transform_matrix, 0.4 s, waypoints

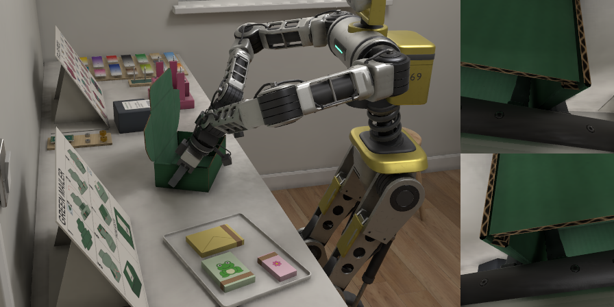R 496 -139 26, 50 -18 -85, 27 96 -4, 19. L 559 75 27, 53 -13 -84, 29 96 3, 17. Base. Camera 553 1552 792, -9 -90 -42, -100 9 1
right matrix: -0.822 0.270 0.502 0.496 0.206 0.962 -0.179 -0.139 -0.531 -0.043 -0.846 0.026; gripper: 0.019
left matrix: -0.798 0.287 0.531 0.559 0.259 0.957 -0.128 0.075 -0.545 0.035 -0.838 0.027; gripper: 0.017
base: 0.000 0.000 0.000

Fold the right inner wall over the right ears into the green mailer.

right matrix: -0.816 0.273 0.509 0.498 0.194 0.959 -0.205 -0.139 -0.544 -0.069 -0.836 0.032; gripper: 0.020
left matrix: -0.797 0.287 0.532 0.560 0.252 0.958 -0.140 0.075 -0.549 0.022 -0.835 0.026
